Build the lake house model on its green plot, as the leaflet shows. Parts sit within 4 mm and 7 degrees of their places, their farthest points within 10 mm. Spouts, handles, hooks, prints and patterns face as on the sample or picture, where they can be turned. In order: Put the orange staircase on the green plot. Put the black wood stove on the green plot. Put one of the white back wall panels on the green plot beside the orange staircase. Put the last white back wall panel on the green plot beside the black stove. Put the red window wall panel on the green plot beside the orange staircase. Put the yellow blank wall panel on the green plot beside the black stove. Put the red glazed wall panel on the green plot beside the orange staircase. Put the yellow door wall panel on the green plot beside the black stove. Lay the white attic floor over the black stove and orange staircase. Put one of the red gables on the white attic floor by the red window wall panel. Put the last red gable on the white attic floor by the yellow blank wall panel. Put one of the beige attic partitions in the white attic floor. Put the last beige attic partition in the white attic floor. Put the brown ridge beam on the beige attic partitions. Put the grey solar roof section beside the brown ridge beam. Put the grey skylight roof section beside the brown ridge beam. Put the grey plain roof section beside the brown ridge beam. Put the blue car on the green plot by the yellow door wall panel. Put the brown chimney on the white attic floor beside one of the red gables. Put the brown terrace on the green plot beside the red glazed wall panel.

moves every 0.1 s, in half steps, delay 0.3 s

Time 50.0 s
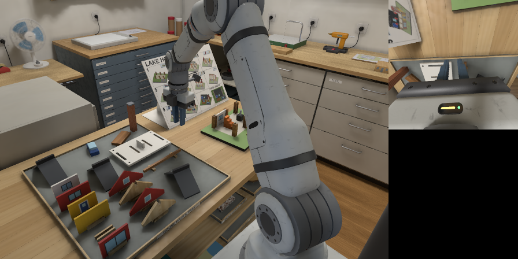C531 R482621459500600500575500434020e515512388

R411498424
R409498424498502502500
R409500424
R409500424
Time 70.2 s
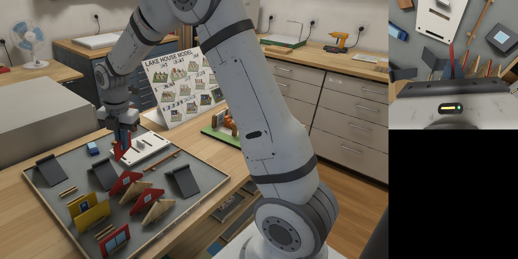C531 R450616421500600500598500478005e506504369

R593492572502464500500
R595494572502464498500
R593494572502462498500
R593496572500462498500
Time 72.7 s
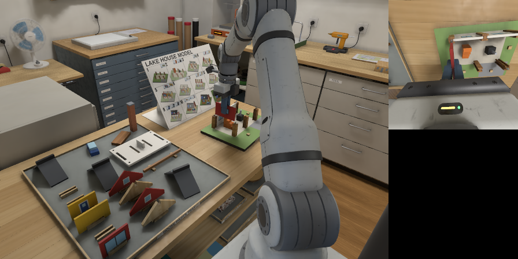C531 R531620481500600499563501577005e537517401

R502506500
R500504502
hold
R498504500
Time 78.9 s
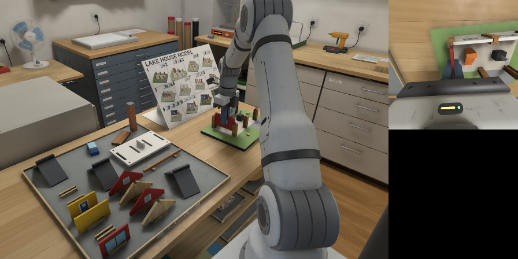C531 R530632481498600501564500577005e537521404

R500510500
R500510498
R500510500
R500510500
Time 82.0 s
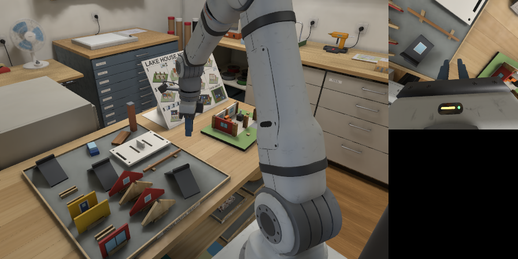C531 R492618436499600499508501600020e523500372

R422504408498466500500
R422504408498464500500
R422504408498464500500
R422504408500466500500
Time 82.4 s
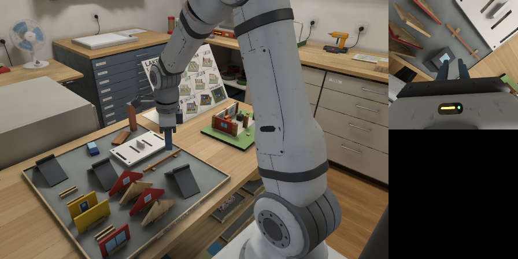C531 R478618420500600500487500599023e519498365

R422502408500466500503
R422502406498466502500
R420504408498466502500
R420504408498466500500
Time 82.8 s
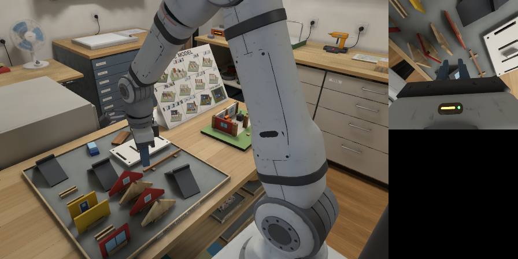C531 R460619399501600500460500592025e512497356

R422506408500466500500
R426514413500466500500
R435524423500470500500
R454530450498480500500
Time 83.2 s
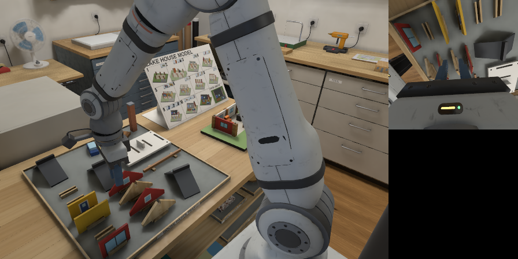C531 R444620380501600500439501579026e505498350

R475532475498490502500
R492520494
hold
hold
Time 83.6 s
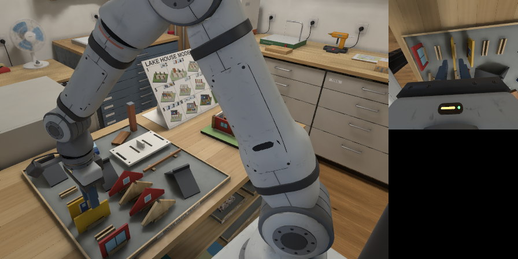C531 R435626369501600500427501569026e496502347

R500512502
R498526502
R498542500
R500546500
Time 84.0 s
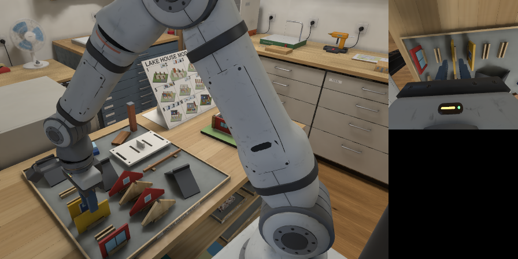C531 R435627369501600500427501569026e495502347

R502540500
R502528500
R500514500
hold
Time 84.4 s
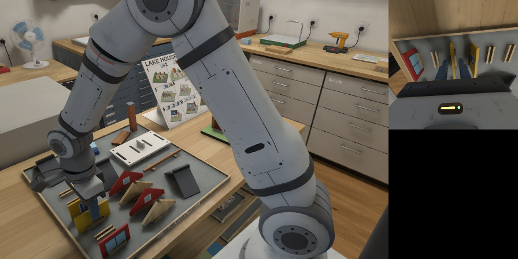C531 R434636369501600500427501569026e490506349

hold
R500500500500500500474
hold
hold
hold
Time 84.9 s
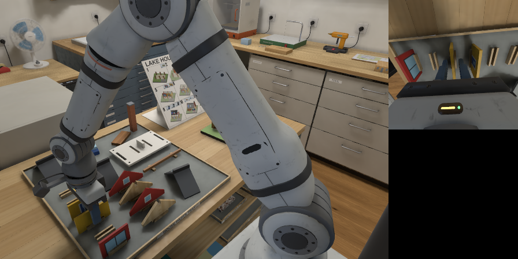C531 R434638369501600500427501569026e489507350

hold
hold
hold
hold
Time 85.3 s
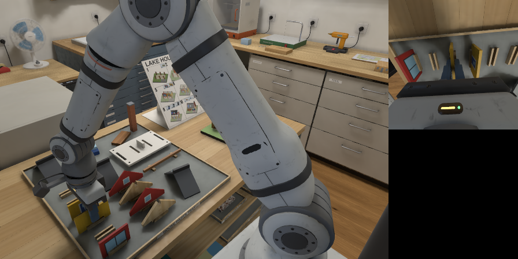C531 R434638369501600500427501569006e489507350

R500480500
R504458502
R517432517500506500500
R536424536500512500500
R555434557500518500500
R571454571500522498500
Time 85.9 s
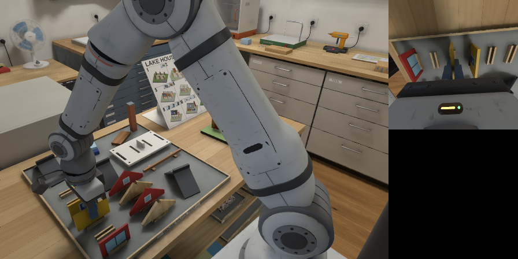C531 R435633369501600500428501569005e494503348

R578472580500524498500
R580482582500526498500
R580486582502526500500
R580488584502526500500
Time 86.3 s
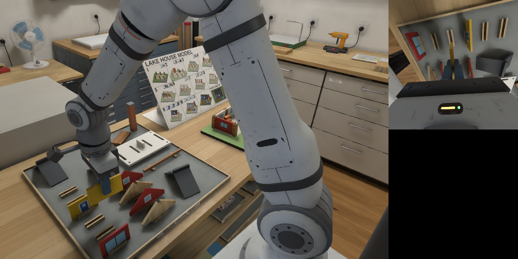C531 R447621381501600499437501578005e507497351

R580490584502526498500
R580490586500526498500
R580490586500526498500
R578492588500526500500
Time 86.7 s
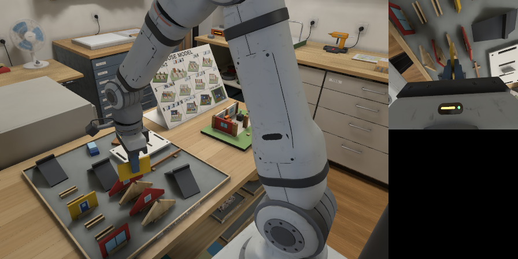C531 R461618395500600499451501587005e514496354

R578492588502526500500
R576492588502526498500
R576492588502526498500
R576494588500526498500
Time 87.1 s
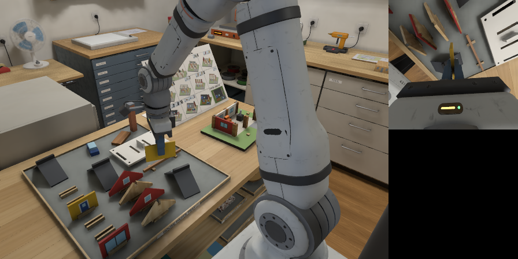C531 R479616415500600499470501595005e521496361

R576496590500526500500
R576494590500526500500
R574494589502526498500
R574494589502526498500
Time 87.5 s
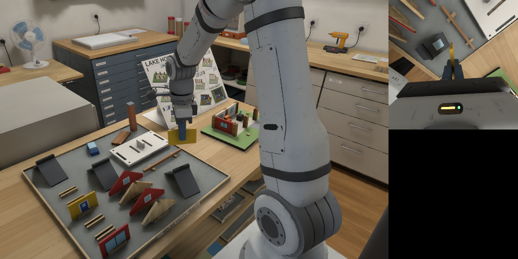C531 R494614432500600499488501599005e526498369

R572496589502526500500
R572496589500526500500
R572496589500526498500
R572496591500526498500
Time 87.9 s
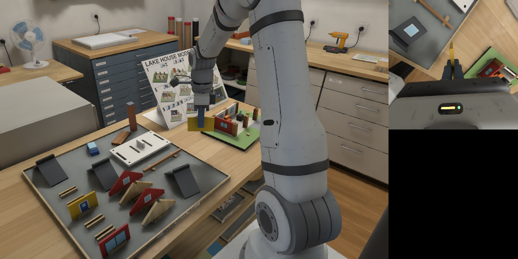C531 R507613448500600499504501600005e529501376

R570498591502526500500
R570498591502526500500
R570498589502526500500
R570498591500526500500
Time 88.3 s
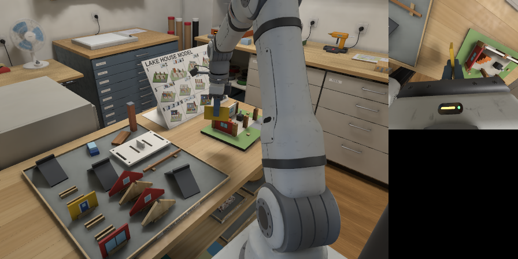C531 R524613469500600499524501597005e535509391

R570498591500526500500
R568500591500524498500
R566500591502524498500
R566504591502526500500
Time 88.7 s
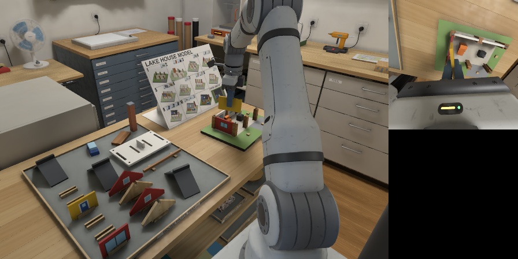C531 R538612487500600499542501591005e542520404

R562514585502524500500
R553528574502520500500
R532534548502512500500
R515532523500506500500
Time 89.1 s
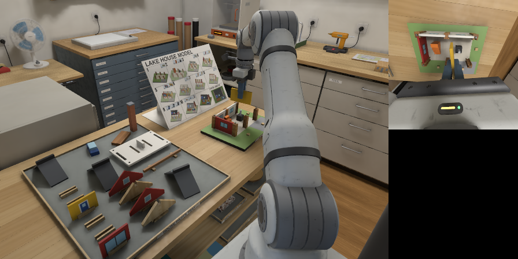C531 R552613506500600499557501582005e548538417

R504516506
hold
hold
R500500498
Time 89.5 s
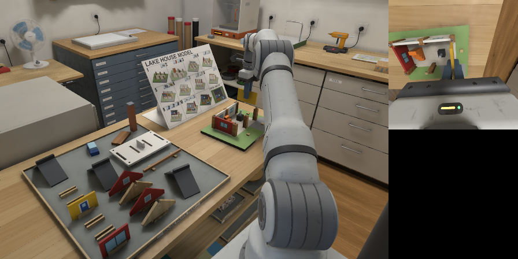C531 R558619514500600499564501577005e550550423

hold
hold
hold
R500502500
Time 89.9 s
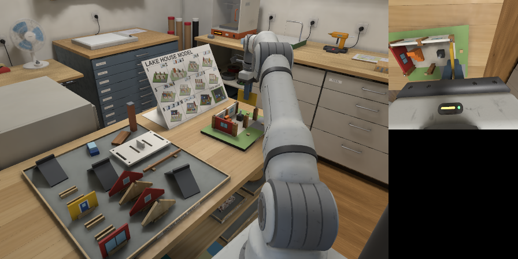C531 R558620514500600499563501577005e550550423

R500508500
R502512498
R502512498
R502510500
hold
